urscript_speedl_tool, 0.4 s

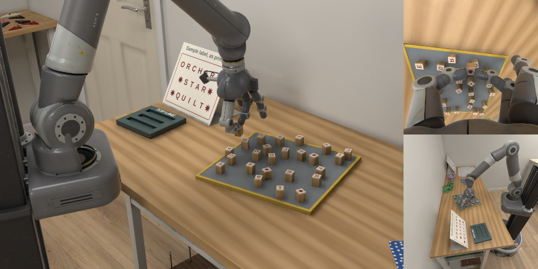R 67 663 1409, 5 100 8, 50 -9 86, 12, tips 0 -19 158, 30 96 176, 0 16 160, -30 96 176. Base. Camera 748, -2 44 90, 100 5 0

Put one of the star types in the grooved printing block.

speedl(in_tool([0.290, 0.034, 0.004, -0.05, -0.03, 0.21]), a=5)
rq_move(255)
set_thumb([0.000, 0.000, 0.000])
set_index([0.000, 0.000, 0.000])
set_middle([0.000, 0.000, 0.000])
set_ring([0.000, 0.000, 0.000])
set_base([0.000, 0.000, 0.000])
